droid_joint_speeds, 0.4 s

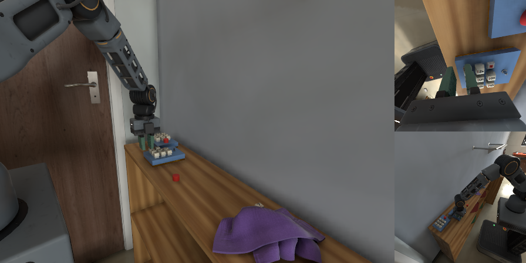R joints -32 44 93 -1 43 -49, 484 265 58, 1 -1 -100, 99 -14 1, 21. Torso joints 464. Base. Camera 164 -386 318, 64 72 -28, 75 -66 2

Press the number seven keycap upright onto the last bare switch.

[0.28, -0.22, 0.20, 0.01, 0.03, -0.21, 0.74, 0.001, 0.000, 0.000, 0.000]
